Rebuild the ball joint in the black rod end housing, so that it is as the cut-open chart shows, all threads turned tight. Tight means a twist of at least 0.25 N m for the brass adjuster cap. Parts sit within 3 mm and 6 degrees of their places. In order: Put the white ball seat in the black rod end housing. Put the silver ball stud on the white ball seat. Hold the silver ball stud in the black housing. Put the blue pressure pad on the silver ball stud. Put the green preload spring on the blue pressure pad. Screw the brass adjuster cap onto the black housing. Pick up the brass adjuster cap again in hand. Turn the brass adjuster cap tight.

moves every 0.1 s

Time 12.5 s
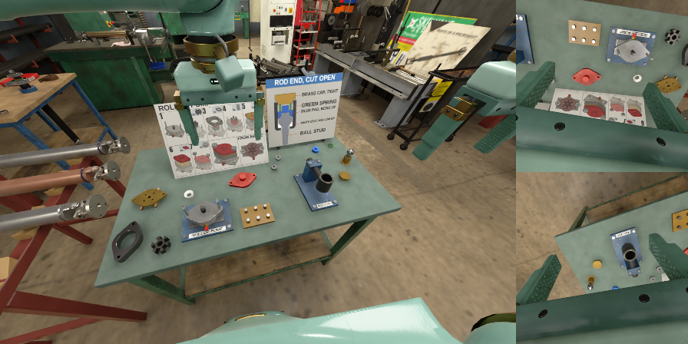C547 R583549305500600499401500486110e613481240 L486552320500600499401500486110e421500287

L500500500500500500494
L493508503500496500500
L482520509500490500492
L472531514500484500500
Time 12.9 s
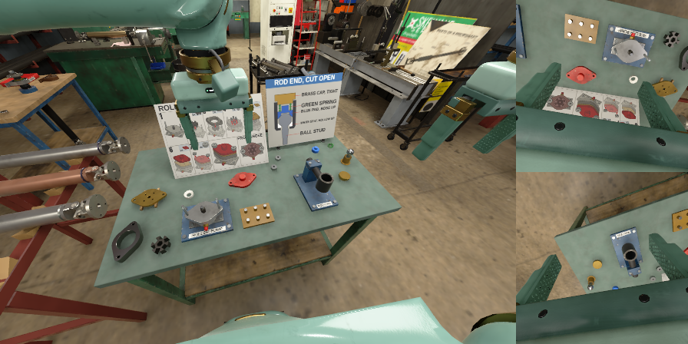C547 R583549305500600499401500486110e613481241 L482558322500600499403500477097e419502287

R499499499 L466537517500481500493
L465538518500480500500
L465539517500480500493
L466539517501480500500
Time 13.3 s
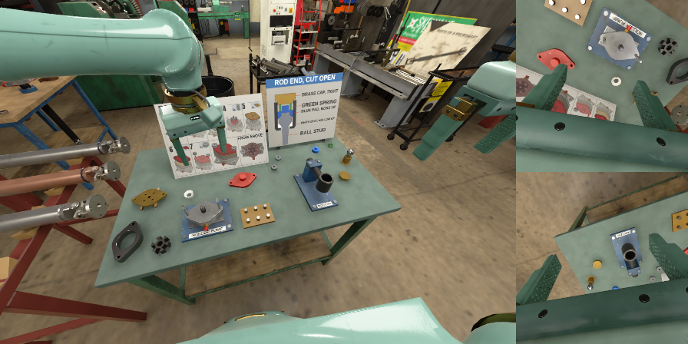C547 R583549305500600499401500486110e613481240 L468574330501600499413500450083e410510288

L465539517501480500493
L465539518501480500500
L465539518500480500492
L466538518500480500500
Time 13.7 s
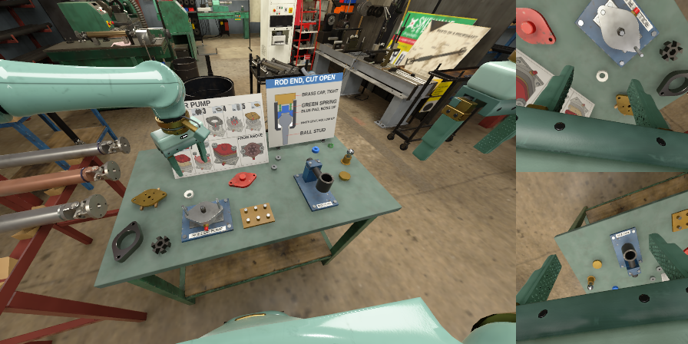C547 R583549305500600499401500486110e613481240 L453590337501600499431500427068e403519288

L467538517501480501493
L470538515501481501500
L473537514501480500495
L476536513501481500500
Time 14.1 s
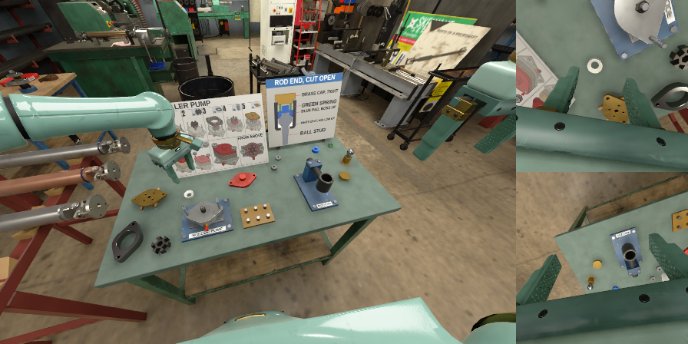C547 R583549305500600499401500486110e613481240 L441606344501600499455500411056e400528288

L478536511501483500500
L481540510500485500500
L483546509501488500500
L489546506501491500500
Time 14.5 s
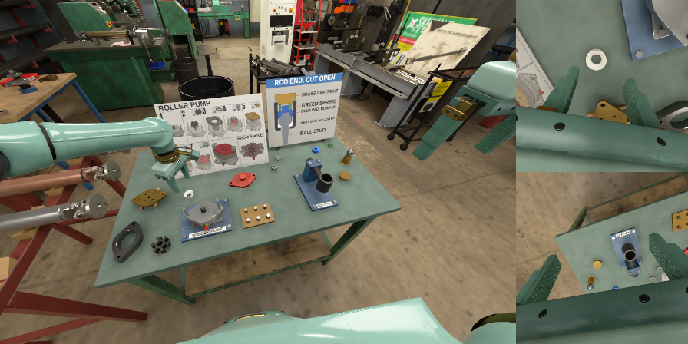C547 R583549305500600499401500486110e613481240 L433624348500600499474500404056e401539289

L494540503501493500500
L499526501501495500500
L501511501
hold
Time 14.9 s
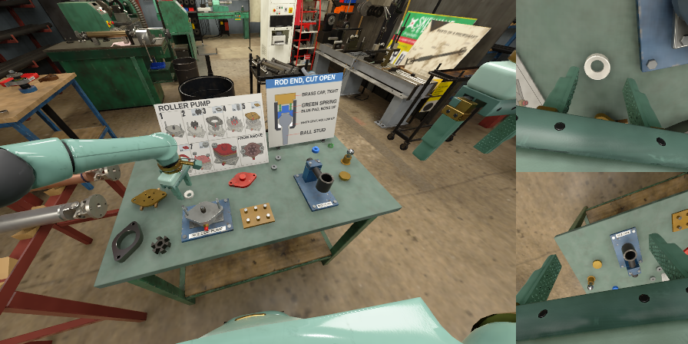C547 R583549305500600499401500486110e613481240 L432634348500600500479500402056e403546290

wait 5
L500499499
hold
hold
L501500500
L502506503
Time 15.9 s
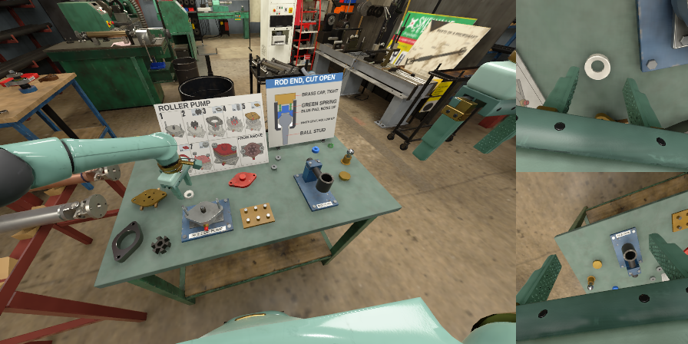C547 R583549305500600499401500486110e613481240 L433633348500600500479500402056e403546290

L503512505
L503517504
L501517502
L500511500
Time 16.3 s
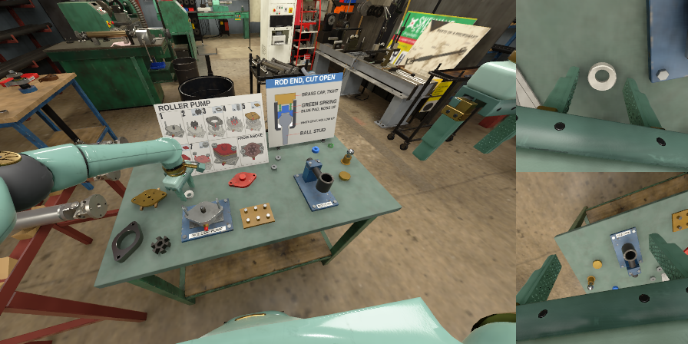C547 R583549305500600499401500486110e613481240 L433640350501600500479500402056e406551291

hold
hold
hold
L500500500500500500466
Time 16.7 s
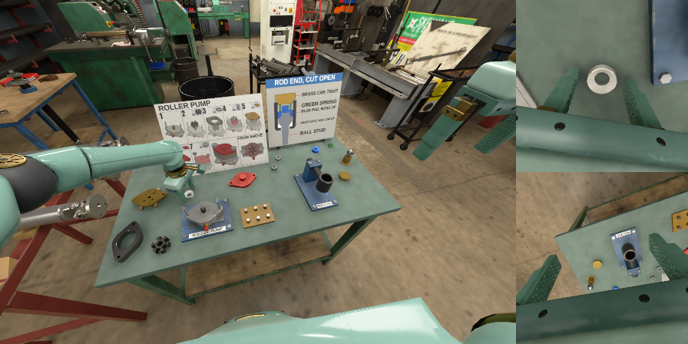C547 R583549305500600499401500486110e613481240 L433641350500600500479500402056e406551291

hold
hold
hold
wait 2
R500510500e509509505 L503486507
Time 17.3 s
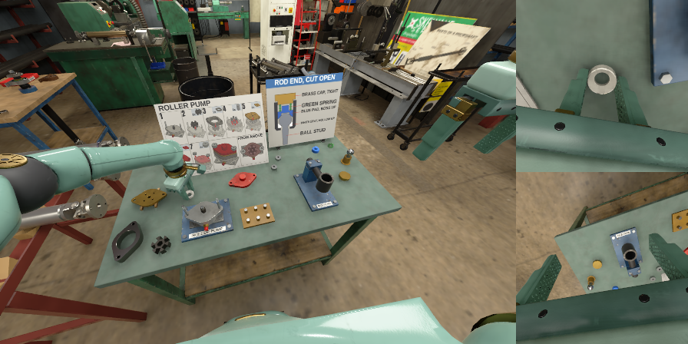C547 R583549305500600499401500486110e613481240 L434641350500600500479500402034e407552291

R500520500e516517509 L508473514500501500500
R501524500501500500500e516517509 L520464517500503501500
R501521500 L533463513500505501500
R500512499 L543464506500508500500
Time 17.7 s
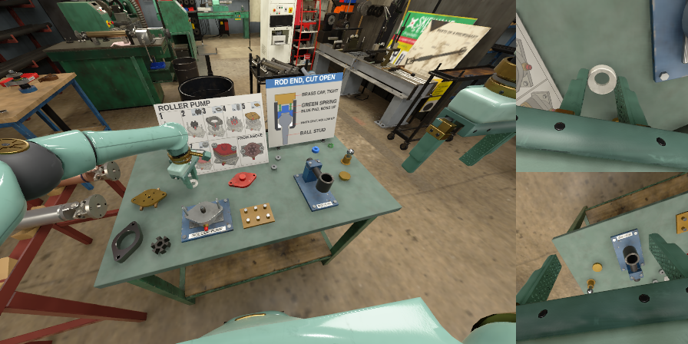C547 R583557305500600500401500486110e619487243 L441628356500600500475500403034e412546294

R499504499 L547469499500509500500
L549473492500510500500
L550475486499510500500e519479505
L549479478499510500500
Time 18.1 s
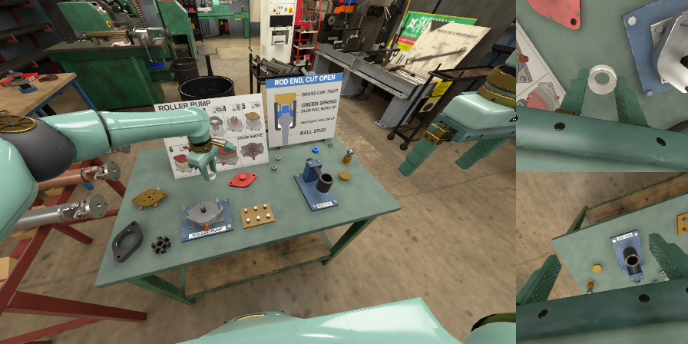C547 R583559305500600500401500486110e619487244 L461616353500600500462500407034e420538298

L546483470500510500500
L543487463500511499500
L540490459499512499500
L537494455499513500500
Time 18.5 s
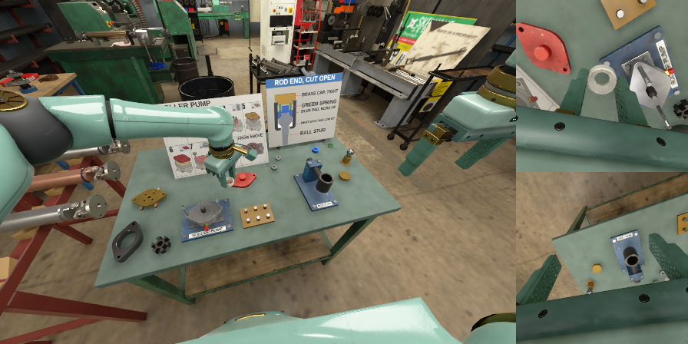C547 R583559305500600500401500486110e619487244 L479611339500600500448500415034e424531298

L534496454500512500500
L528498459500510500500
L521499467499508500500
L512500480
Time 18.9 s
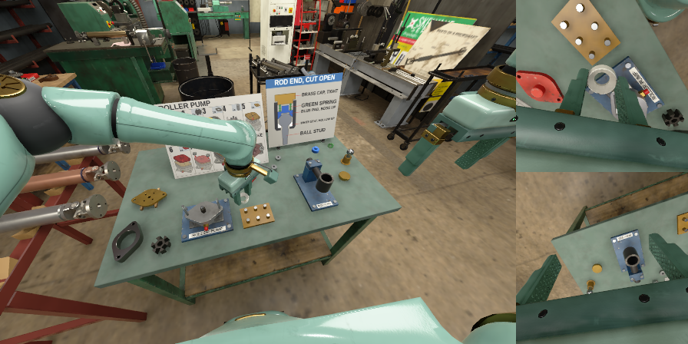C547 R583559305500600500401500486110e619487244 L491609322499600500436500423034e428527299

hold
hold
hold
hold
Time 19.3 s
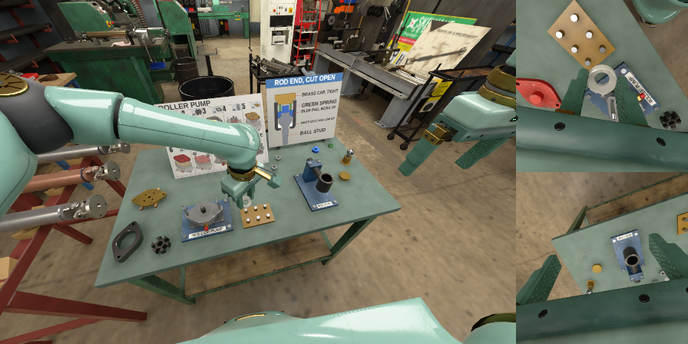C547 R583559305500600500401500486110e619487244 L492609320500600500435500424034e429527299

hold
B500497502
B501491506
B501484511
B501477515
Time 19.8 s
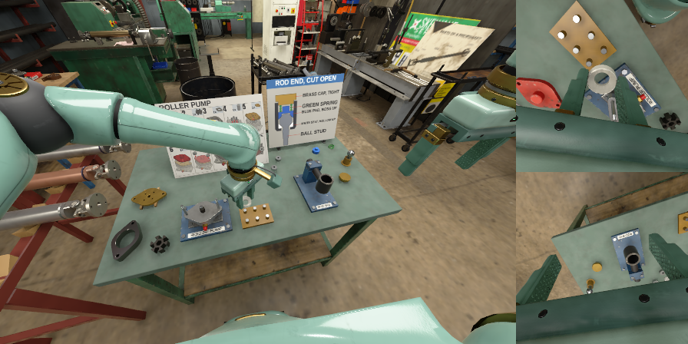C547 R583558305500600500401500486110e620487244 L492609320500600500435500424034e429527299

B502471519
B503465522
B503460526
B503455529
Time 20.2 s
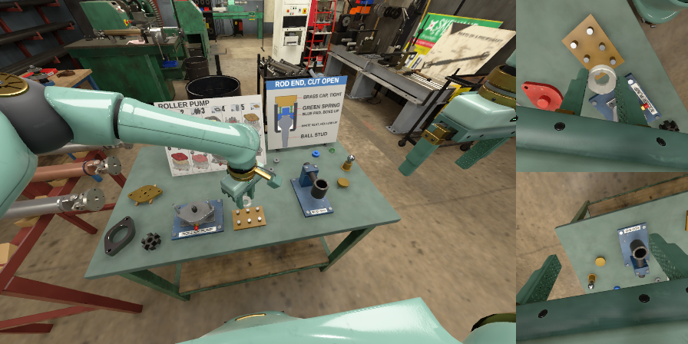C547 R583559305500600500401500486110e619487244 L492609320500600500435500424034e429527299

B504452531
B504449533
B504446535
B505445536
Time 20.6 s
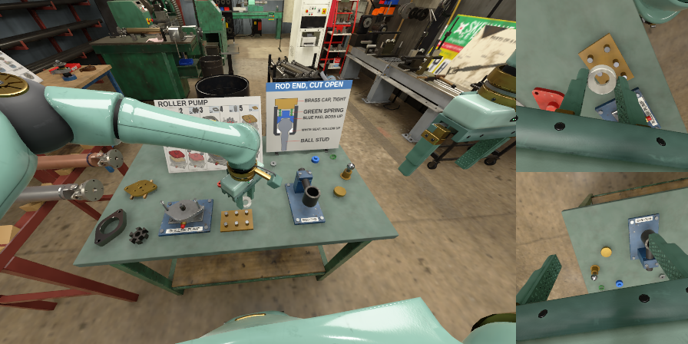C547 R583559305500600500401500486110e619487244 L492609320500600500435500424034e429527299

B505445536
B505445535
B504446535
B504449533
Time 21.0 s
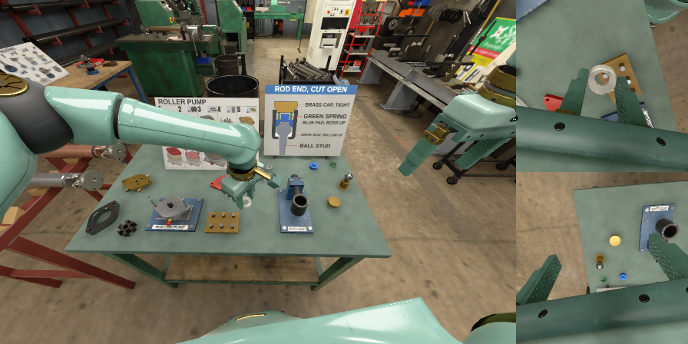C547 R583559305500600500401500486110e619487244 L492609320500600500435500424034e429527299

B504452531
B504456529
B503460526
B502466522
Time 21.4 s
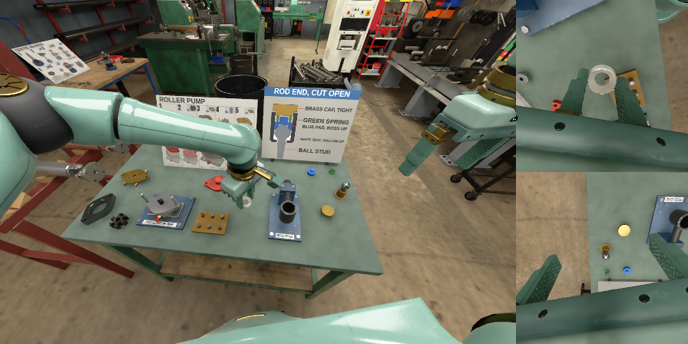C547 R583559305500600500401500486110e619487244 L492609320500600500435499424034e428527298

B502472518
B501478514
B501484510
B501492506
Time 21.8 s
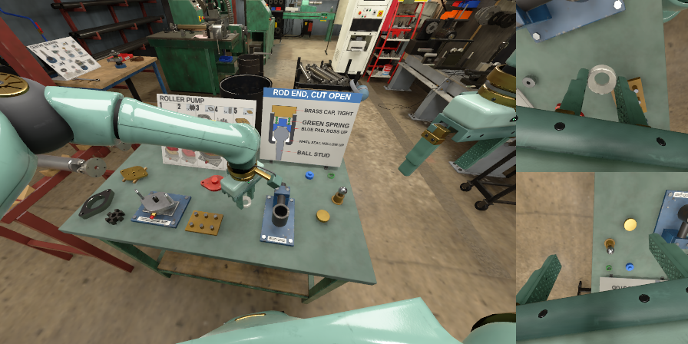C547 R583559305500600500401500486110e619487244 L492609320500600500435499424034e428527298

hold
hold
hold
hold
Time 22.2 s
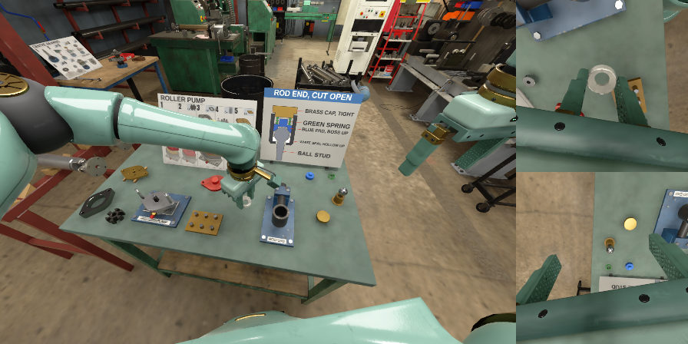C547 R583559305500600500401500486110e619487244 L492609320500600500435500424034e429527299

hold
hold
hold
hold
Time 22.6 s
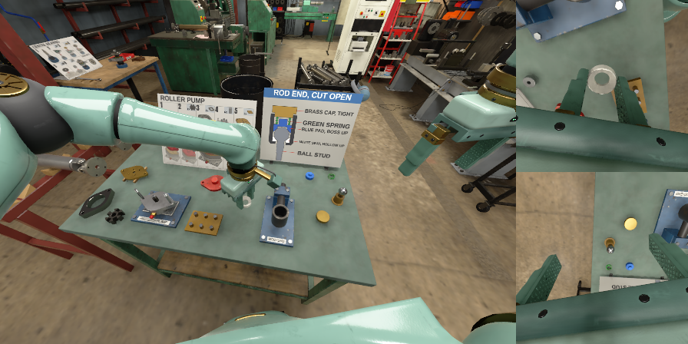C547 R583559305500600500401500486110e619487244 L492609320500600500435500424034e429527299

hold
R499514508500500500493 L506488498500503500500
R497528518500500500483 L513478496500506500500
R496539525 L527478494500509500500
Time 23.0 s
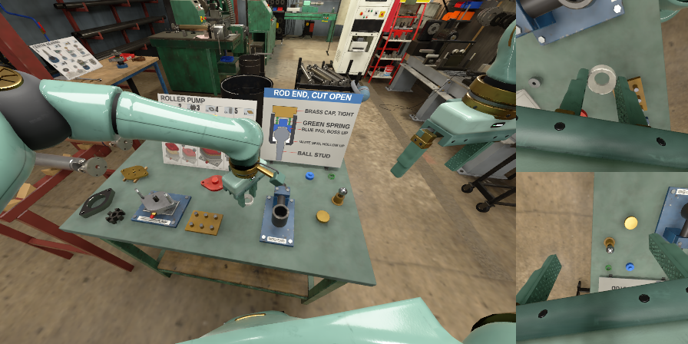C547 R582564308500600500401500486110e620489250 L495605320500600500432500427034e430524299

R496543528500500500473 L541486491500511500500
R497546529 L548494489500512500500
R496546529501500500463 L547502488500512500500
R495546530 L535510490500509499500
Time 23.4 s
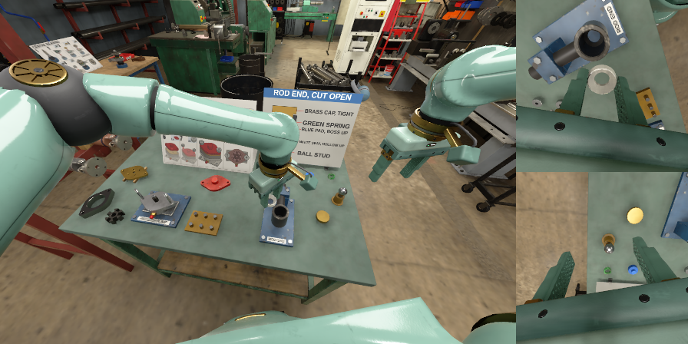C547 R581583320501600499401500486073e618495268 L512602315499600500421499439034e445525299

R495545530501500501489 L523514494500506499500
R495545530 L510511497
R495545529502500500490 L503504499
R496546528502500500500
